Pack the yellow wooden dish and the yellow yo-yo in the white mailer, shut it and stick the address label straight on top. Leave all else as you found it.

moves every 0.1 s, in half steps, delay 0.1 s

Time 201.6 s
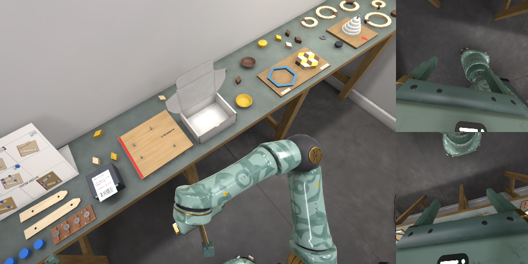C561 R490672274499600500413499451110e555631304 L412690233500600501587500549110e386642166

hold
B500498501
B501494502
R502500499 L502498499 B503488504
B505482506
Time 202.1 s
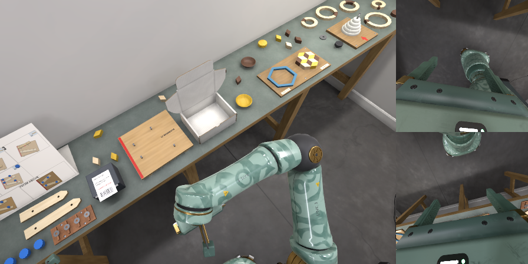C561 R491672274499600500413499450110e556631304 L413690233500600501587500549110e387642166

B506475509
B508469511
B509463513
B511457514
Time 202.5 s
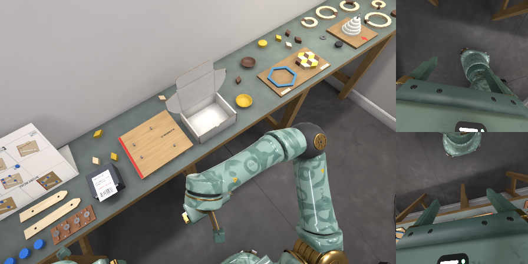C561 R497672281499600500415499448110e560631312 L420690239500600501586500552110e394642170

B512453516
B513449518
B514444520
B515439521
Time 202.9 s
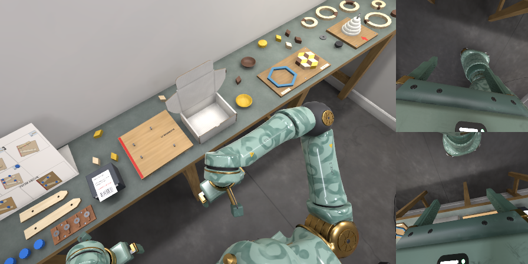C561 R508672295499600500417499444110e569631328 L433690248500600501583500556110e410642178

B516436522
B518433523
B518431524
B519428525
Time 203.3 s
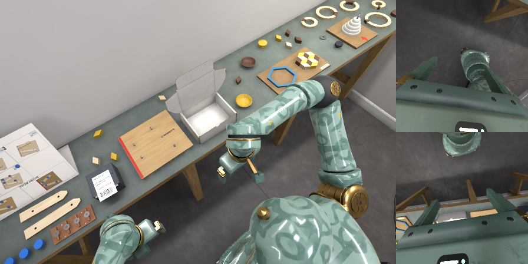C561 R519672311499600500420499439110e579631350 L448690260500600501580500560110e430642190

B519426526
B519426525
B519427525
B520426526
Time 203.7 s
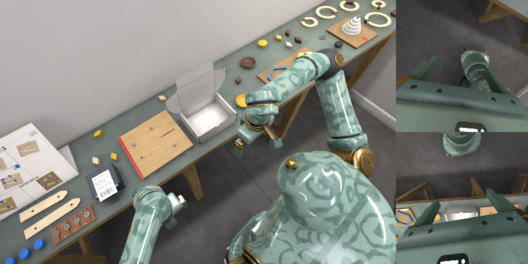C561 R535672336499600500426499433110e590631376 L467690279499600501575500567110e453642206

L500500500 B519426526
B518428525
B518430524
B518433523
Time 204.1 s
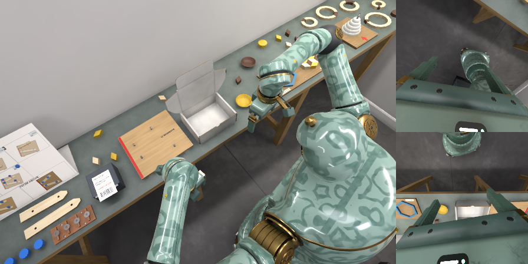C561 R546672358499600500431499428110e598631403 L483690297499600501569500572110e474642223

B517434523
B516437522
B515442520
B514447518
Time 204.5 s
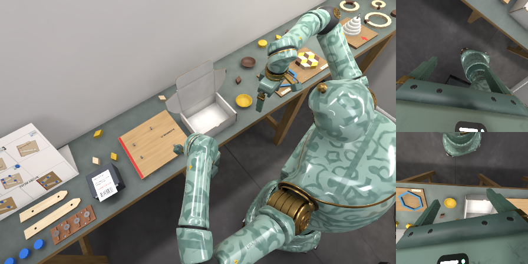C561 R555672380499600500436499423110e604631427 L496690315499600500565500576110e493642240

B512451517
B511456515
B510461514
B508466512
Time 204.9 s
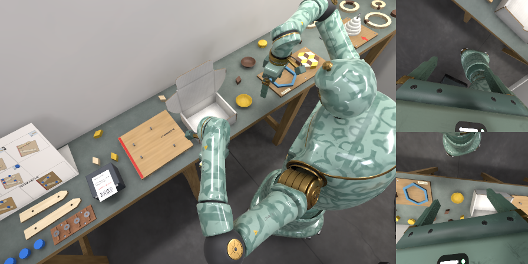C561 R561672395499600500439499420110e608631446 L505690327499600500561500579110e505642253

B506472509
B505479507
R501498497 B504485505
B502491503
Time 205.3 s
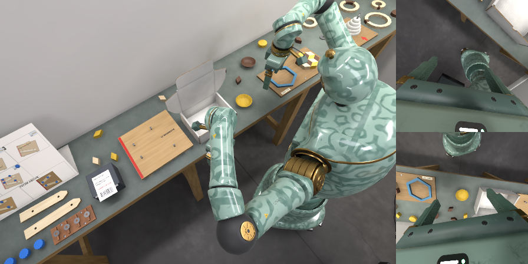C561 R563672404499600500442499419110e609631457 L509690335499600500559500581110e513642262

hold
hold
hold
hold
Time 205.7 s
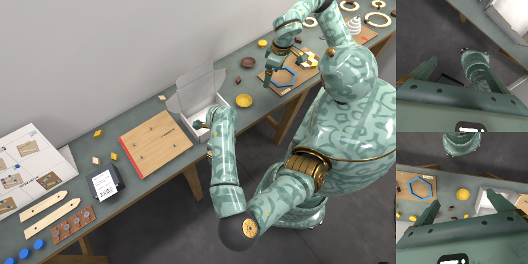C561 R564672405499600500442499419110e610631459 L510690335499600501558500581110e514642263

hold
hold
hold
R504508520501502502500 L509504520500498500500e490494519
R508518545501506502497 L517508545501496502500e479488541
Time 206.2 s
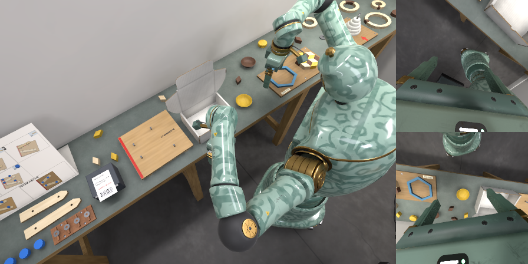C561 R564672405499600500442499419110e610631459 L510690335499600501558500581110e514642263

R513530575504508503500 L527512572502494504500e470484566
R514534590504510503495 L536514588502494504500e470474584
R515538596504512503500 L539516595502494504500
R516540598505512504500 L540518599504492503500
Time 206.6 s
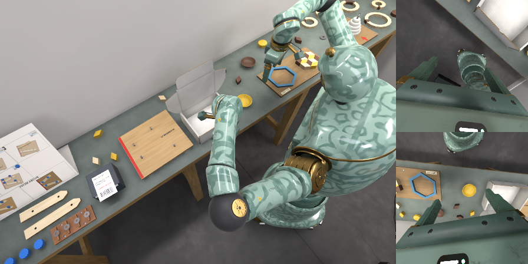C561 R566677418498600502437500422105e618635467 L515693348498600501556501583110e509638276

R517540600506512503500 L541518601504492503500
R517540600506512503496 L541518601504492503500
R517538600506512503500 L540516599505492504500
R517540600505512504500 L540518599505492504500
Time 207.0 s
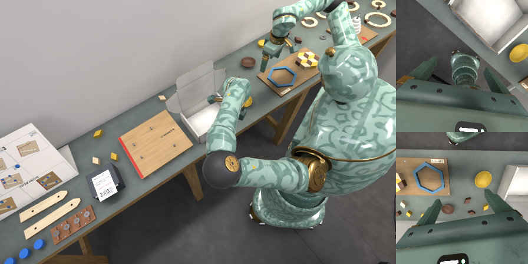C561 R569686439495600505431500428101e632643474 L523697369495600501551501586110e507631299

R517538600505514504500 L540518599505492504500
R515540601506514503496 L539518602504492503500
R514540602506512503500 L539516602504492503500
R515540601506512503500 L538516600504494503500
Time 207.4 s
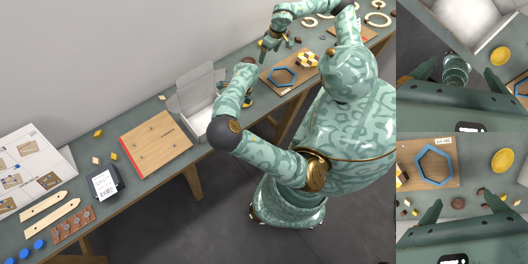C561 R572695460493599509424501434097e644650478 L531701389493600503546501589110e510629322

R516538602506512503500 L540518599505492504500
R516538602505512504496 L540518599505492504500
R514538602505512504500 L538522600505492504500
R514540602506514503500 L535530595505492504500
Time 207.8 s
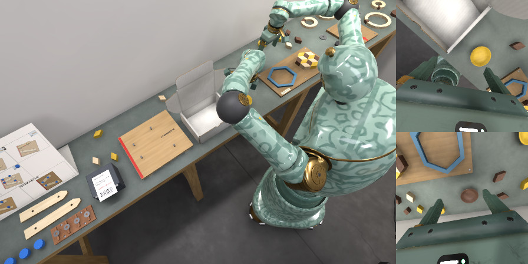C561 R576703481492599512419501441093e652657479 L539704410490599504541501591110e519631343

R514540602506514503500 L526552570
R515538601506512503496 L515572540502494504500
R514538602507512505500 L504572516
R514538602507512505500 L500554504
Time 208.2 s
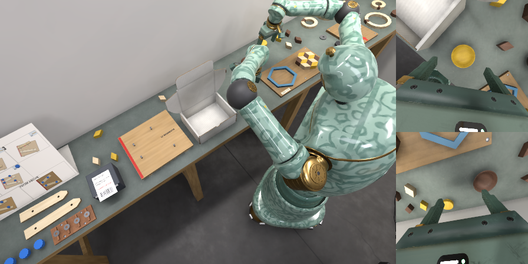C561 R579712503492598516414501449089e655662480 L545715425488599504537501593110e526638358

R514536597505512504500 L500526500503500501500
R513534593505512504497 L499508498
R508526575505510504500 L499500498
R505518552504506503500
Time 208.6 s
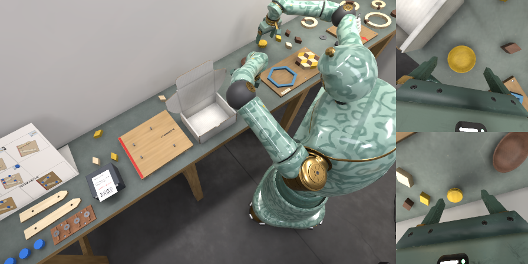C561 R583720523491598520410500456086e653666480 L545722425487599505536500593110e526642360

R502508529504504503500
hold
R498496501
hold
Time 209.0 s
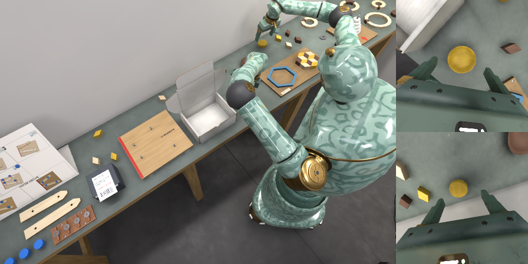C561 R584723530490597521409500459086e651667481 L544722425487599505536500593110e526642360

R500500500 L500502500
R505516504 L502518499
R509536509 L505536497
R511552512 L504552498
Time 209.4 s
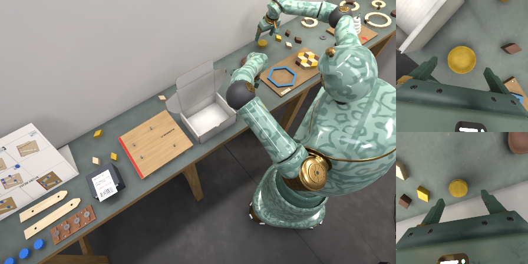C561 R584724531490597522409500459086e651667481 L544724425487599505536500593110e526643360

R508556514 L500556500
R502552512 L498552501
R498538508 L498538501
R497522504 L499522498
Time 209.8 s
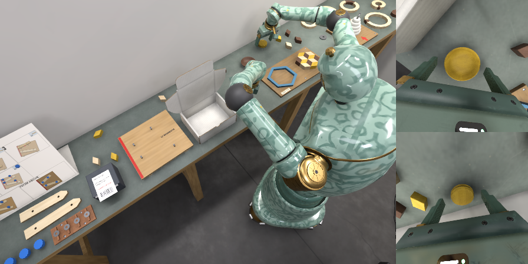C561 R585735534490597522409500459086e650672481 L545735425487599505536500593110e525649363

L499506498
hold
R502496499500500500463 L500498500500500500468
R502498499
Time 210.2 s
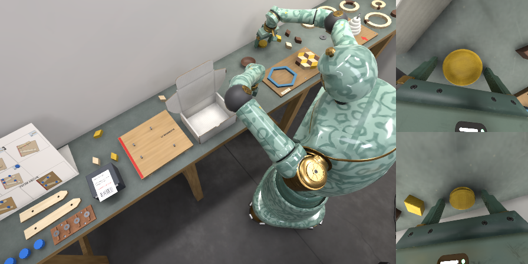C561 R585738534490597522409500459086e649673481 L544738425487599505536500593110e525651364

hold
hold
hold
R499500498500500500492 L502498499500500500496
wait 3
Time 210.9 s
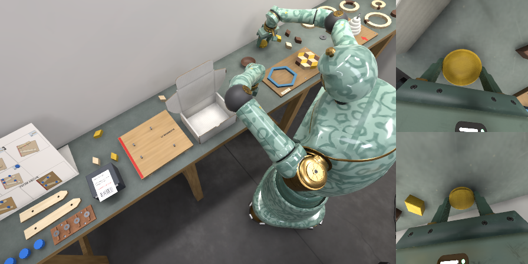C561 R585738534490597522409500459054e649673481 L544737426487599505536500593082e525651364

R500474500 L500476500
R499448498 L499452498
R498418492500502500500 L499422498
R497406481502508499500e509460495 L498406496
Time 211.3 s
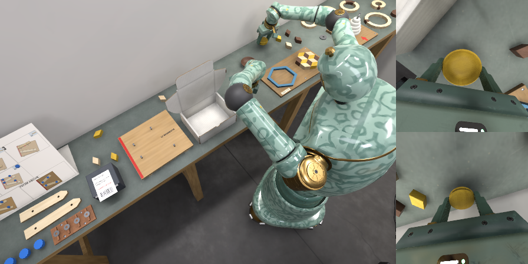C561 R585731534490597522409500459054e650671481 L544731426487599505536500593082e525648362

R490414456502518499500e507462496 L487398493500506500500
R483436430499530498500e503466496 L475402486500516500500
R477458415499536498500 L458422477500526500500
R474470409499538498500 L448444471500532500500
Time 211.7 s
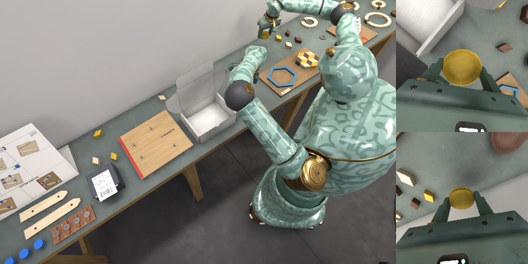C561 R582716524494597524404500474054e651664480 L541711424487599506543500590082e524638356

R475478407500540500500 L442466468500536500500
R474478409500540500500 L442478468500536500500
R477478410500538500500 L444484467500536500500
R476478409497538499500 L445486468500536500500
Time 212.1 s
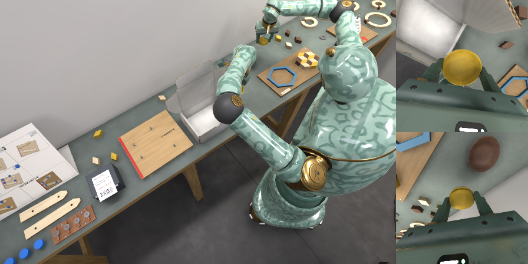C561 R577711505500597525400500502054e649660480 L529704417490599510565499576082e515638345

R476478409497538499500 L445488468498534501500
R476478409499538498500 L448488471498532501500
R476478409500538500500 L460490476500526500500
R476478409500540500500 L471494484500518500500
